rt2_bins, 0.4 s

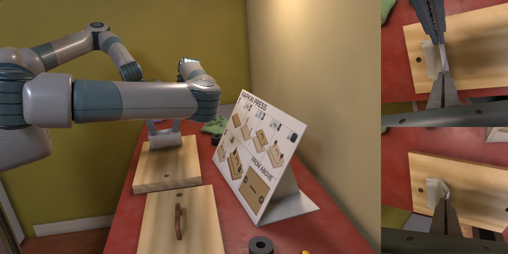R 588 52 130, -23 29 -93, -51 -85 -13, 2. L 510 98 130, 17 5 -98, -51 -85 -13, 3. Base. Camera 79 -952 565, 47 81 -36, 83 -54 -14

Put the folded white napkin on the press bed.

0 117 108 118 144 118 128 255 116 108 118 145 118 128 245 128 128 128
